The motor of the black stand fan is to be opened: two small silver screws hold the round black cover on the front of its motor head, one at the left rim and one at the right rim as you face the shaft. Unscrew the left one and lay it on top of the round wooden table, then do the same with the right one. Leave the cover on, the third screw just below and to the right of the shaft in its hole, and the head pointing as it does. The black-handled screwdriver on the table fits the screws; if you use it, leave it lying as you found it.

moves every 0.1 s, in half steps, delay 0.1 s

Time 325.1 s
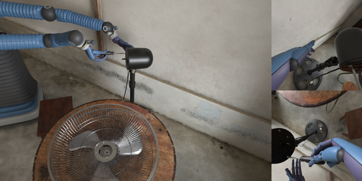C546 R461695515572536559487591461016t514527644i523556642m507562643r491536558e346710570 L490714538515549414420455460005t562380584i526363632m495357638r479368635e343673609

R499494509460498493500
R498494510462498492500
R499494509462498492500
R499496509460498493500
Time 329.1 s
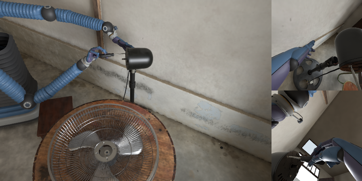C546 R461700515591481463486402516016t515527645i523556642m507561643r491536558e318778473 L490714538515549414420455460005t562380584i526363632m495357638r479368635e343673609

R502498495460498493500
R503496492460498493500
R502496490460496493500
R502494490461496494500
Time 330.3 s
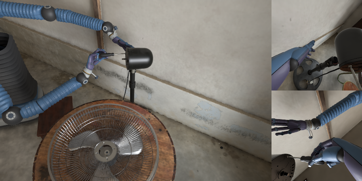C546 R461699513587451495474445579016t515527645i523556642m507561643r491536558e324749424 L490714538515549414420455460005t562380584i526363632m495357638r479368635e343673610

hold
R496492500
R493490499503500501500
R492484508519506505500t501522498i499494498m499484492
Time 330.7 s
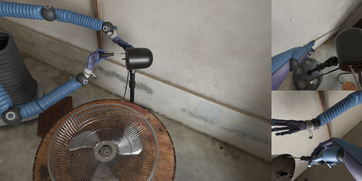C546 R461699513587451495474445579016t516527645i523556642m507561643r491536558e323749423 L490714538515549414420455460005t562380584i526363632m495357638r479368635e343673610

R491478515539510512500t500517499i500497499m499486493
R490482517560510514500t500518499i499496499e487592620
R491484510575506514500t501522498i499495498m499485492e489586641 L492494501
R493484509581506514500t501525498i499493497m499483492
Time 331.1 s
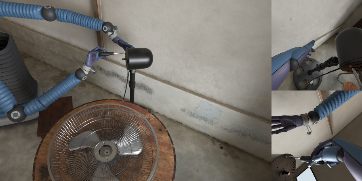C546 R460697515590461479482425563017t516527644i524556642m506561643r491536558e321763439 L490715538515549414420455460005t562380584i526363632m495357638r479368635e343673610

R494486507584504515500t501526498i499492497
R495484504584504515500
R495482504584506515500e498532678
R495482504584506515500e520500628 L494494500
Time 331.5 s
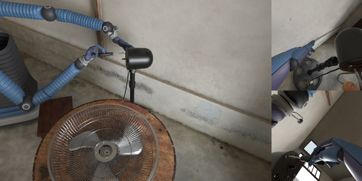C546 R459697515592490462493401510016t516527645i524556642m506561642r491536558e318778474 L490715538515549414420455460005t562380584i526363632m495357638r479368635e343673610

R496484502583506513500e545474566
R497482499583506513500e562458529
R498484496582504516500e566450514 L490496502
R497484499582504516500e569444504
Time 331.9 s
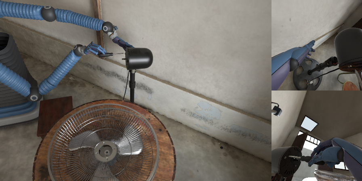C546 R459697515590523462501413451016t516527645i524556642m506561642r491536558e325775491 L490714538515549414420455460005t562380584i526363632m495357638r479368635e343673608

R498484494582504516500e564446513
R498484494583504518500e554452525
R499484492581502518500e548456528
R499484492580504517500e534464551 L493492503
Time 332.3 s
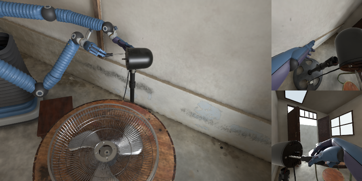C546 R459696515585550483507457410016t515527645i524556642m506561642r491536558e338764494 L490715538515549414420455460005t562380584i526363632m495357638r479368635e343673609

R500488489580504517500t500526497e521474582 L493494503
R501490491582504516500e514474602
R501496491581504514500e511470601
R500496489580504515500e509462596
